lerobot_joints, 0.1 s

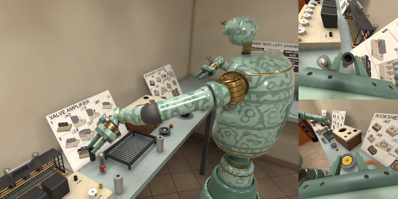R joints -4 50 32 107 -99 97 -87, 408 -383 267, 46 77 -43, 86 -51 2, 40. L joints 77 45 -97 69 61 -99 -35, 584 509 112, 25 76 -59, 95 -32 0, 37. Torso joints 359. Base. Camera -106 1066 735, 50 -77 -40, -84 -55 0
{"right_j1.pos": -4.4, "right_j2.pos": 50.1, "right_j3.pos": 32.0, "right_j4.pos": 107.1, "right_j5.pos": -99.0, "right_j6.pos": 97.0, "right_j7.pos": -87.0, "right_grip.pos": 37, "left_j1.pos": 76.8, "left_j2.pos": 44.8, "left_j3.pos": -97.4, "left_j4.pos": 69.4, "left_j5.pos": 60.7, "left_j6.pos": -98.7, "left_j7.pos": -35.5, "left_grip.pos": 33, "t1.pos": 359.3, "forward.pos": 0.0, "left.pos": 0.0, "turn_left.pos": 0.0}

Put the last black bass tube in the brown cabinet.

{"right_j1.pos": -4.4, "right_j2.pos": 50.2, "right_j3.pos": 32.1, "right_j4.pos": 107.2, "right_j5.pos": -99.0, "right_j6.pos": 97.1, "right_j7.pos": -86.9, "right_grip.pos": 37, "left_j1.pos": 79.9, "left_j2.pos": 48.0, "left_j3.pos": -96.7, "left_j4.pos": 81.0, "left_j5.pos": 65.0, "left_j6.pos": -102.4, "left_j7.pos": -39.0, "left_grip.pos": 25, "t1.pos": 358.7, "forward.pos": 0.0, "left.pos": 0.0, "turn_left.pos": 0.0}
